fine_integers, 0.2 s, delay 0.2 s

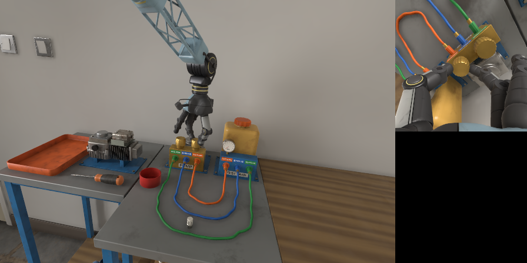R 843 -328 143, 0 -1 -100, 44 90 -1, 32, tips 0 -29 175, 30 106 171, 0 27 178, -30 107 170. Camera 166 -672 457, 84 42 -35, 48 -88 8
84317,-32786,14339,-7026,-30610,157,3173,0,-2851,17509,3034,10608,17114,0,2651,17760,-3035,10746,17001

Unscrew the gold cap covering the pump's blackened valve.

84310,-32812,14310,4423,-31106,61,1676,0,-550,16708,3034,10068,17424,0,-956,16120,-3034,9729,17535
